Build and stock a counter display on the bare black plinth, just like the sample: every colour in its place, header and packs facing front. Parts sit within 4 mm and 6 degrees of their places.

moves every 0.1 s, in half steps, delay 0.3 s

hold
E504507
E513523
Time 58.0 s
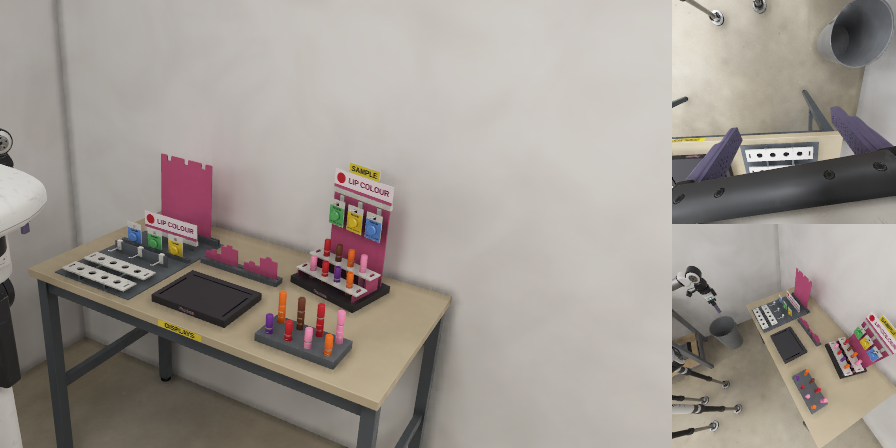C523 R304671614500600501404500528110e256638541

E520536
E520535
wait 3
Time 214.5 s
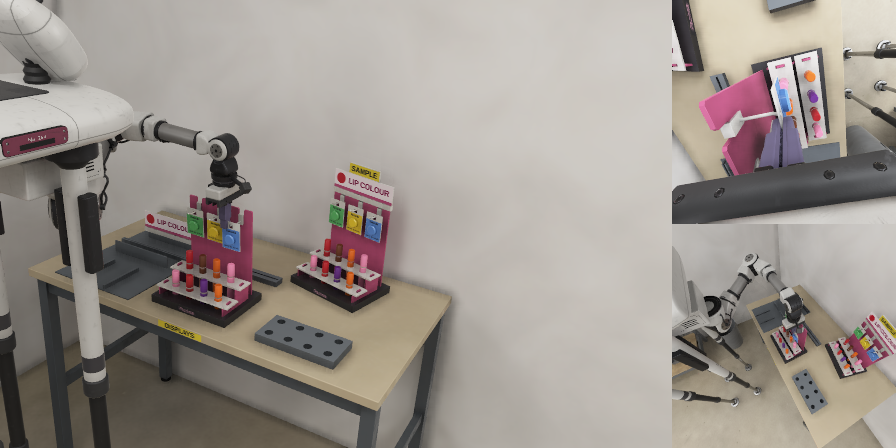C523 R440674649503600504457505410001e352614675

R508506516
R504506509
R502502504
hold
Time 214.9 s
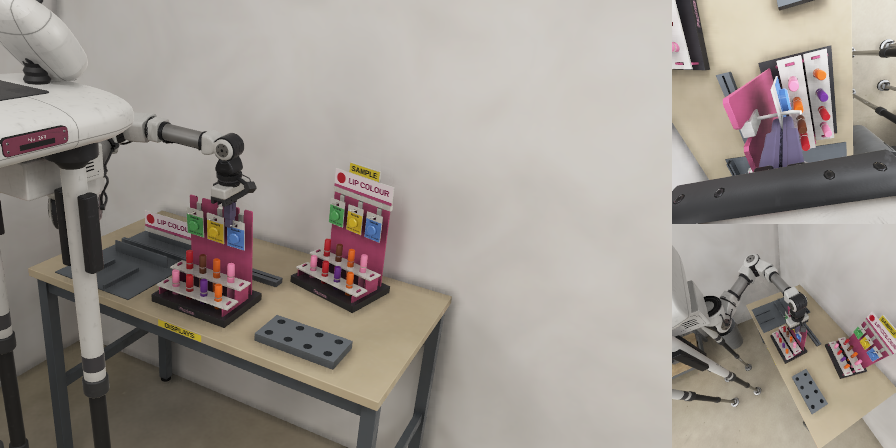C523 R442675654503600504457505410001e353615675

hold
R500500500500500500512
hold
hold
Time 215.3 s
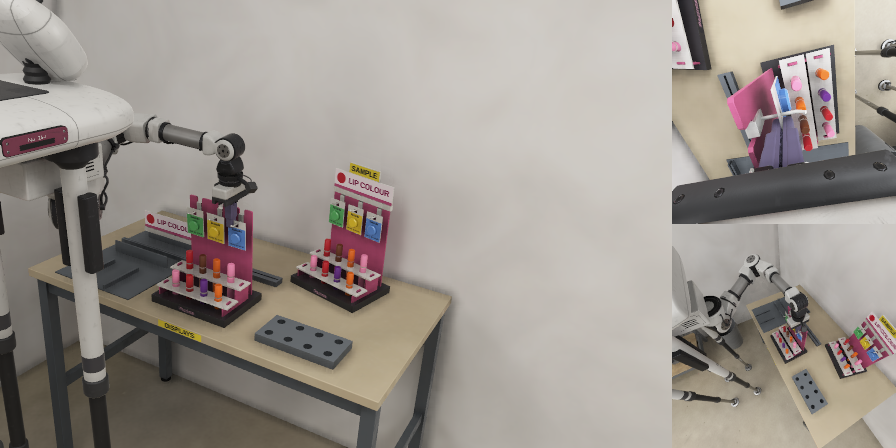C523 R442675654503600504456505410001e353616676

hold
hold
hold
R500498500
R499478498
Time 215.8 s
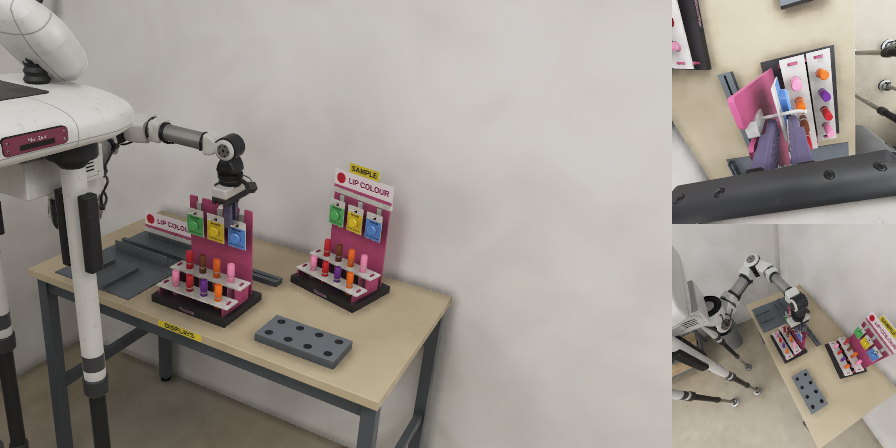C523 R442675654503600504456505410013e353616676

R497454495
R496432493
R496422496
R489434510
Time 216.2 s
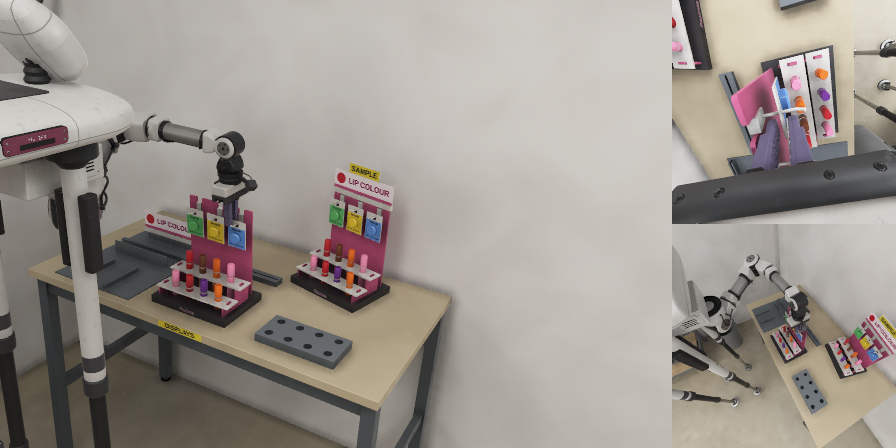C523 R442672654503600504456505410013e353615675

R481454529499500503503
R465478560
R450496583498500501504
R435512599e428538498
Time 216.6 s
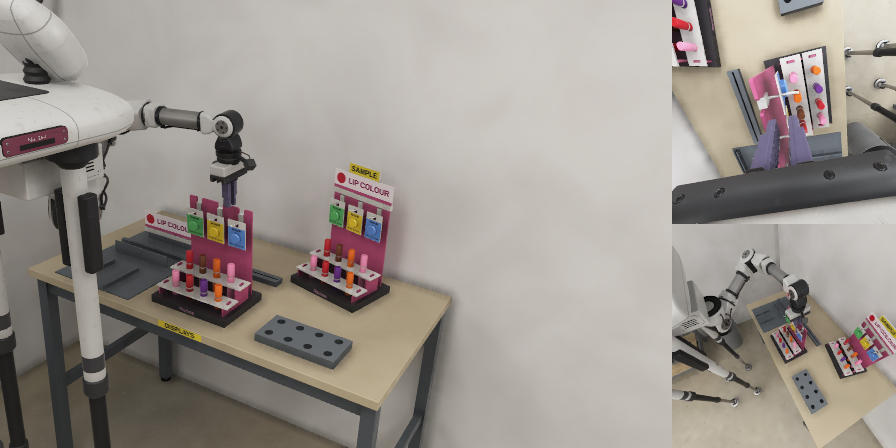C523 R441659654503600505456506410013e352609673

R431522603500500500504
R430534602
R431542599499500503500
R431550595
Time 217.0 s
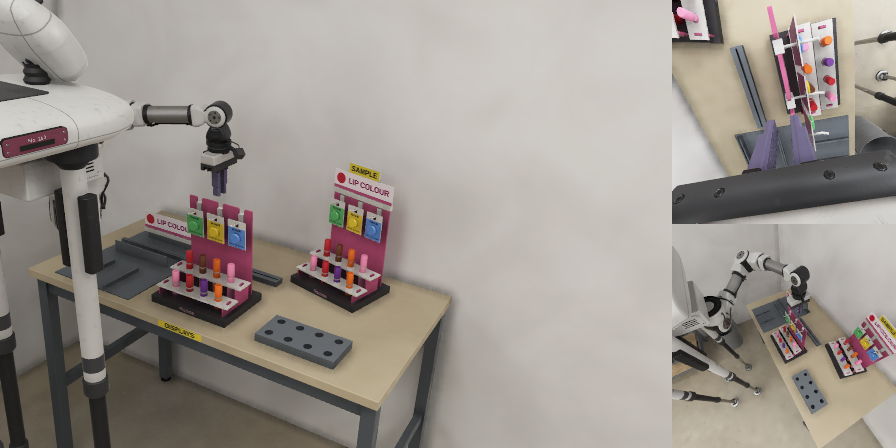C523 R429658672503600503456504410019e340612672

R430554593498500501504
R432556592
R431558590
R431560590501500502500
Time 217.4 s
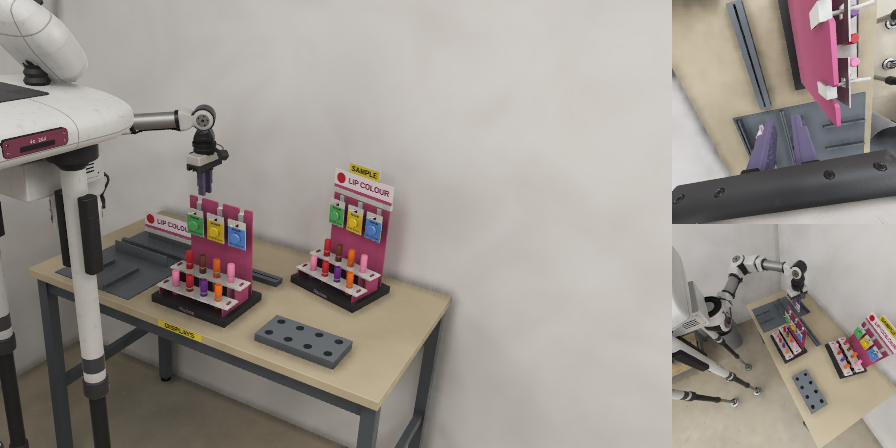C523 R415667693502600502456503410023e328621671

R431560590
R433558591
R431558590498500501503
R431560590
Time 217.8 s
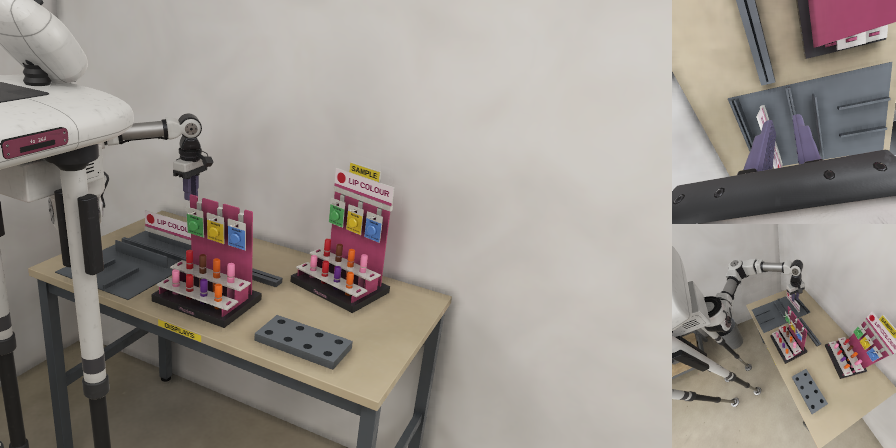C523 R400679712501600502456502410023e320629669

R435560590501500502500
R441564583
R450568570501500502500
R470564544
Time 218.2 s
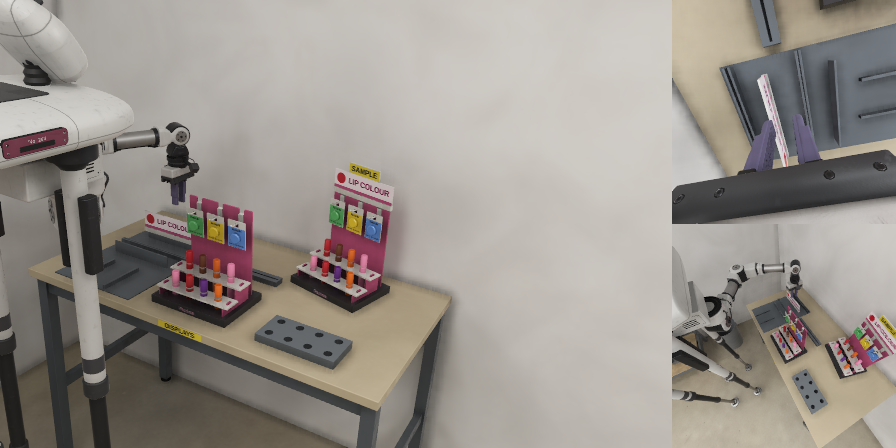C523 R385692731501600500456500410023e318636669

R489554519
R498530505
hold
hold
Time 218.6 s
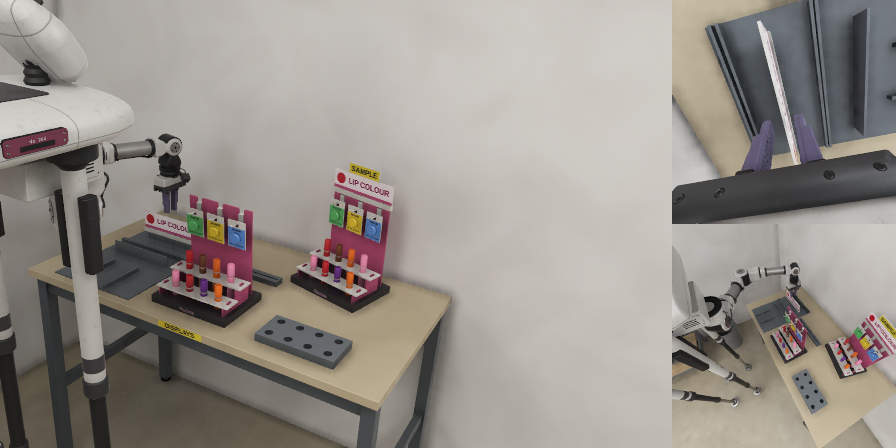C523 R376705743500600500456500410026e321643671

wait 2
R502514499500502500500
R502528499
R502540499
R500540500
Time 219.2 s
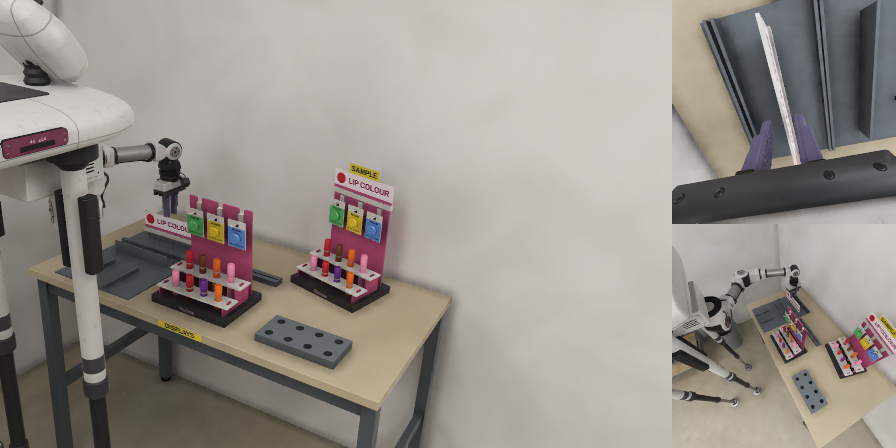C523 R376708743500600501456500410026e321645671

R499534498
R500524500500500500474
R500512500
hold
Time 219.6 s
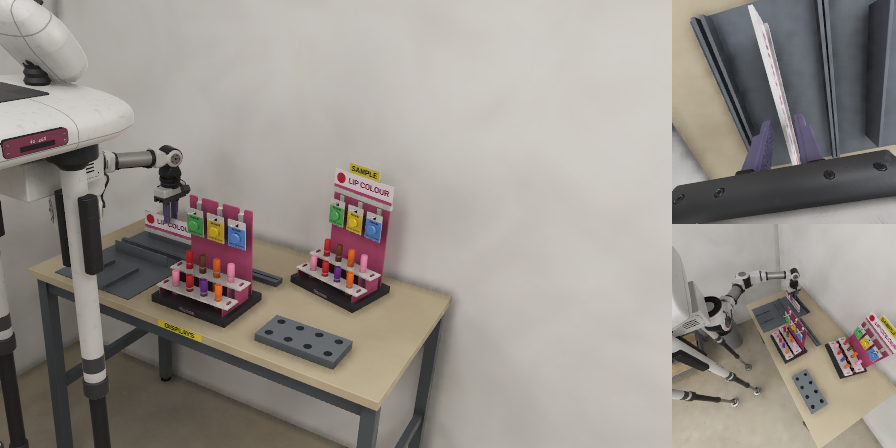C523 R376715743500600500455500411026e322648671

hold
R500500500
hold
hold
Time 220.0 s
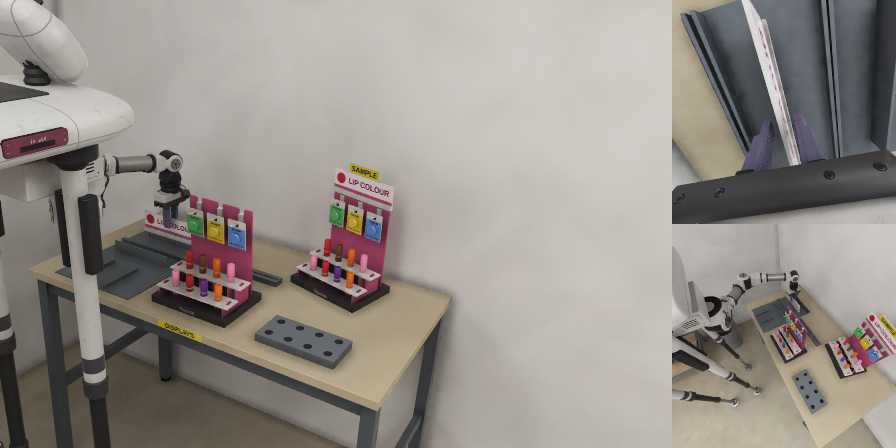C523 R376718743500600500455500411026e322650671

hold
R500496500
R500474500
R503448496
R516424479
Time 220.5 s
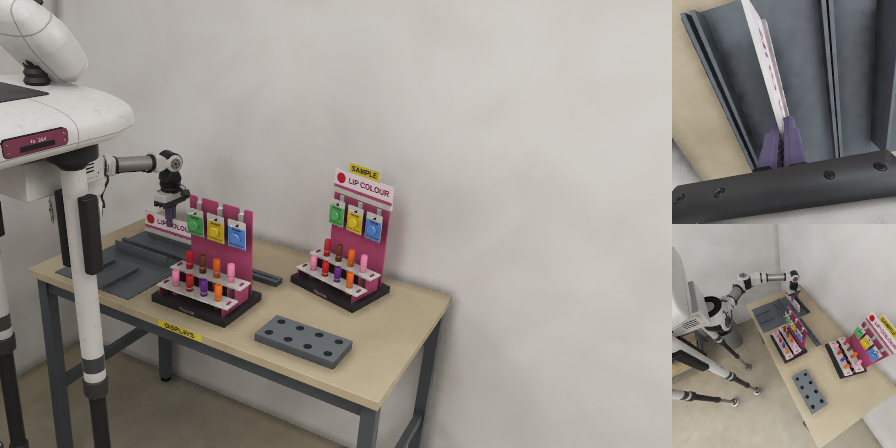C523 R376718743500600500455500411003e322650671

R533414455502500499500
R549412433e482462491
R558414420499500498500
R563418415
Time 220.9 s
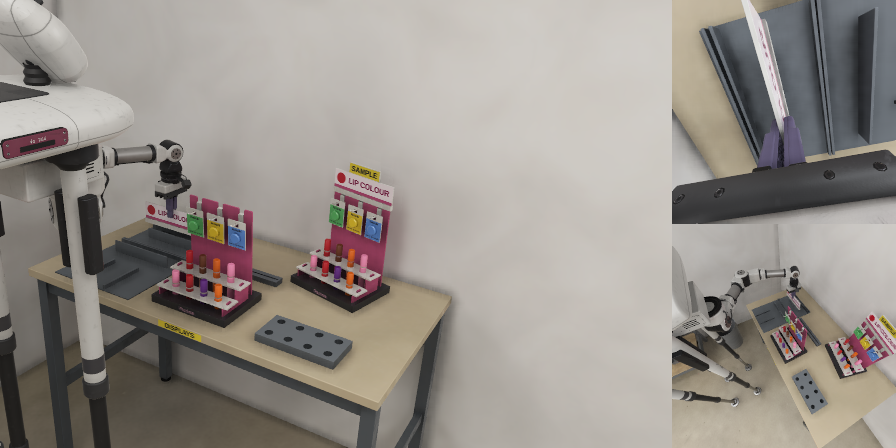C523 R379706740500600501455501411003e321645671

R564420413499500498500
R565420410
R564420408499500498500
R564420408499500498500
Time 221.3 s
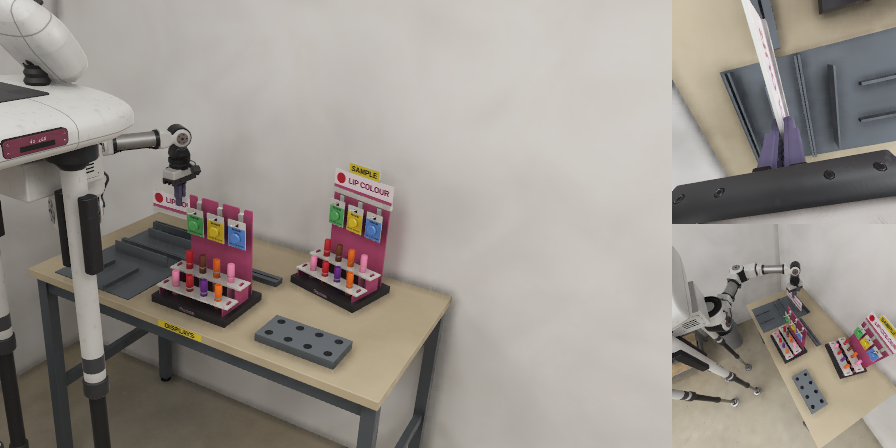C523 R391689724501600502455502410003e318636669

R564422408
R564422408499500498500
R567422409498500496500
R567422409
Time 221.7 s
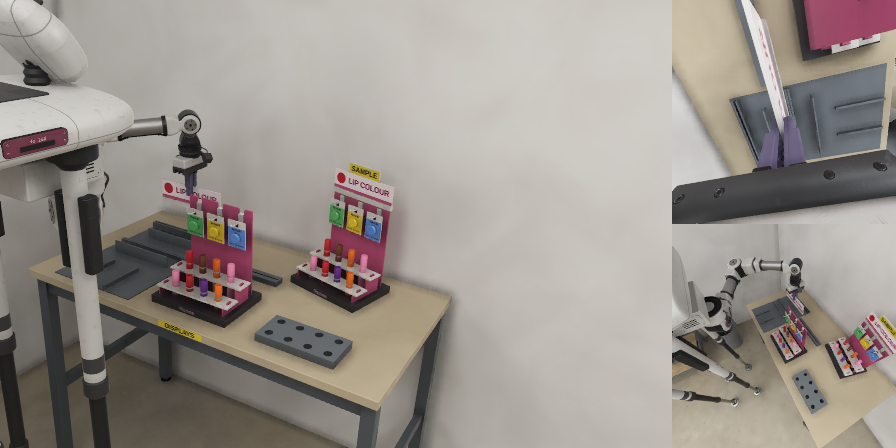C523 R404672705502600502455503411003e319627669

R566424407499500498500
R566428407
R564434413
R555454426499500498500
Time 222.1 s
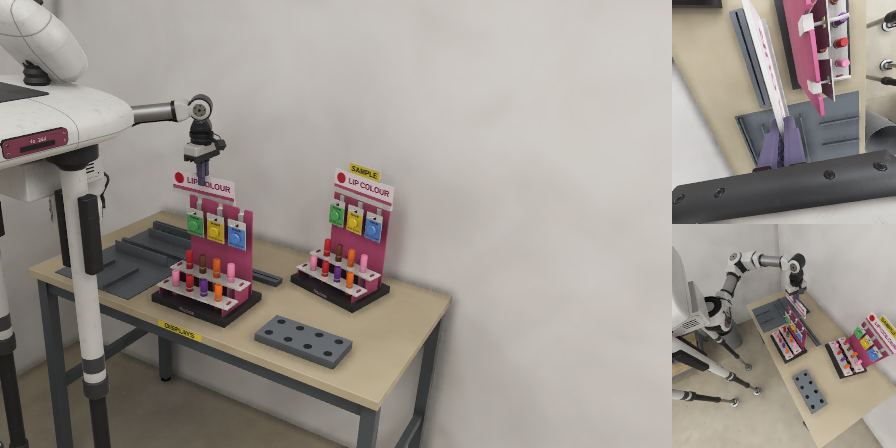C523 R417656686503600502456503410003e327617669

R542480441
R525510465
R512528488
R504524498
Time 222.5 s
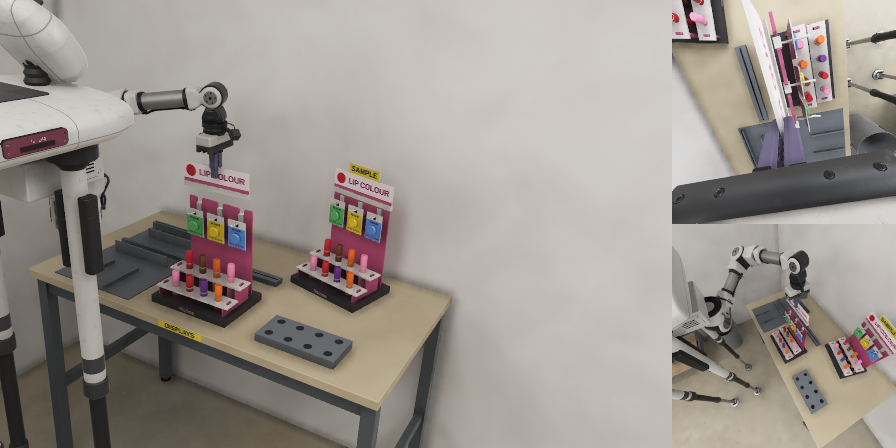C523 R430644669504600503456504410003e338607669

R500510500
R500502500502500499500
R500500500
hold
